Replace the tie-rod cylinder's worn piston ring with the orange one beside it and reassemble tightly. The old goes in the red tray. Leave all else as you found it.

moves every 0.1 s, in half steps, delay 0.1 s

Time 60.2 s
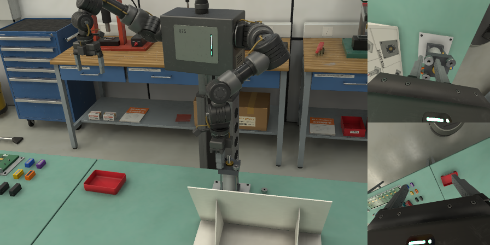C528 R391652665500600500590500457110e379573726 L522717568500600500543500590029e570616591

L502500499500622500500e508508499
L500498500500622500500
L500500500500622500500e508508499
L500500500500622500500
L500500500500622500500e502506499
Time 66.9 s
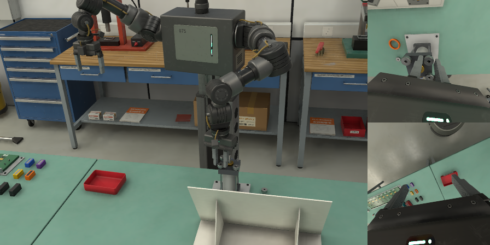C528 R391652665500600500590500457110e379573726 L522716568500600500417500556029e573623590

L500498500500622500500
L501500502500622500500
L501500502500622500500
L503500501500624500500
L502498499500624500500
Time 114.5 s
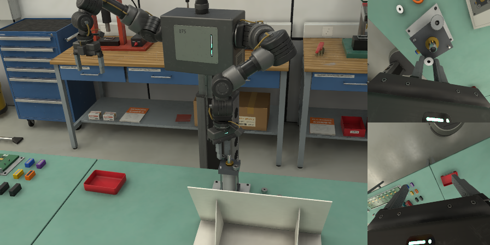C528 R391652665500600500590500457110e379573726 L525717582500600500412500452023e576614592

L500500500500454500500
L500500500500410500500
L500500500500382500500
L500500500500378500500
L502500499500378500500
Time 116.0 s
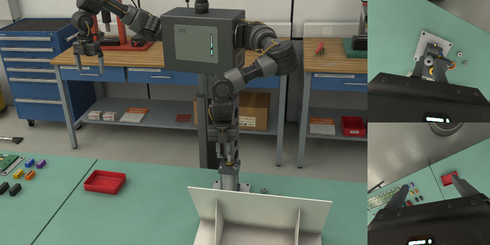C528 R391652665500600500590500457110e379573726 L525717581500600500600500501023e580623591

L500500500500376500500
L500500500500378500500e500504500
L500500500500378500500e500496500
L500500500500376500500
L500500500500376500500e498506501
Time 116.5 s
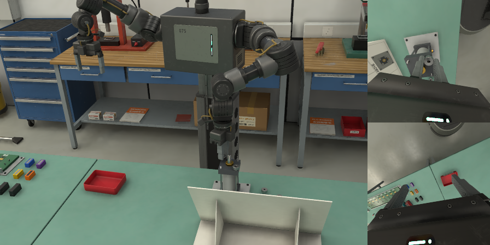C528 R391652665500600500590500457110e379573726 L525717581500600500551500586023e580623591

L500500500500376500500e498500501
L500500500500378500500e498492501
L500498500500376500500
L500498500500376500500e500498500
L500496500500376500500e498492501
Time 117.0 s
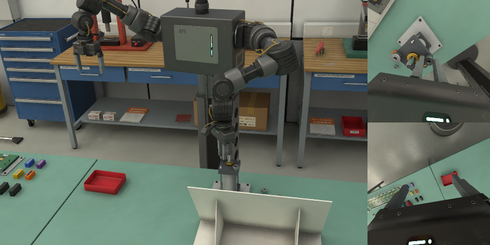C528 R391652665500600500590500457110e379573726 L525716582500600500452500588023e580623591

L500494500500386500500
L500496500500422500500
L500498500500466500500
hold
hold
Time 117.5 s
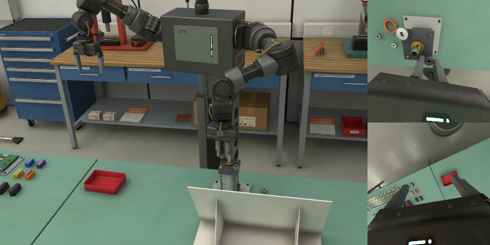C528 R391652665500600500590500457110e380573726 L525716582500600500408500540023e580623591

hold
L500484500500504500500
L503468501500516500500
L513456499500548500500
L530458498500580500500
L557478495500598500500e552470510
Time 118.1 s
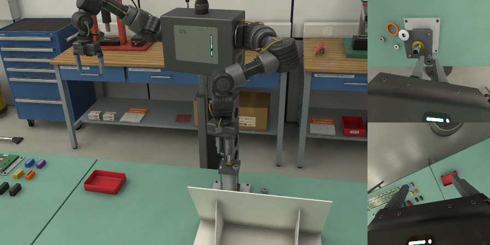C528 R391652665500600500590500457110e380573726 L526711581500600500414500551023e582620591

L580504494500602500500e566486513
L599530493502604499500e581504516
L605546492500604500500e582514519
L607554491500604500500
L603556493500602500500
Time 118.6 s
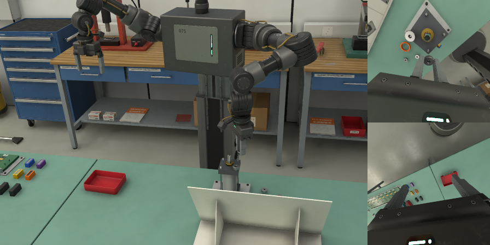C528 R391652665500600500590500457110e379573726 L545713580500600501482499598023e598618595

L600560494499602498500e574542525
L597566493499604498500e575546527
L590572492498606501500e566554528
L584578493498606501500
Re500500500 L570588496500604500500e535554520
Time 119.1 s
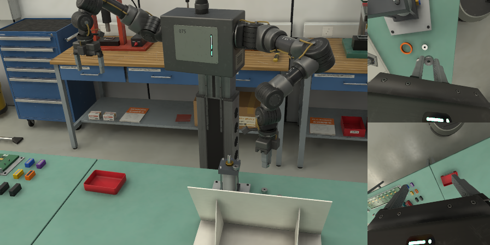C528 R391652665500600500590500457110e379573726 L569728578500600500563500577023e615627601

L555592496500604500500e515552511
L533588497500606500500e505552507
L519578498498602501500e494546501
L506556499498582501500e494534501
L503534501500556500500e490520498
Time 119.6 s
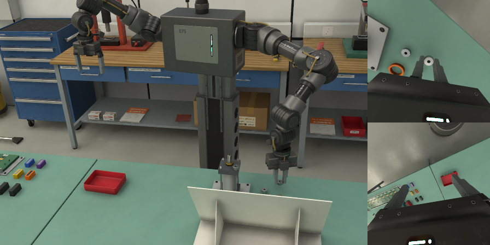C528 R391652665500600500590500457110e379573726 L581749577500600500600500502023e619639603

L498516501500528500500e492506497
L498508501
hold
hold
hold
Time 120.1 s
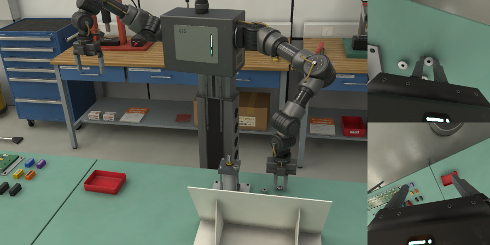C528 R391652665500600500590500457110e379573726 L581754577500600500597500477023e617642603

L500500500500500500510
L500500500500500500505
hold
hold
hold
hold
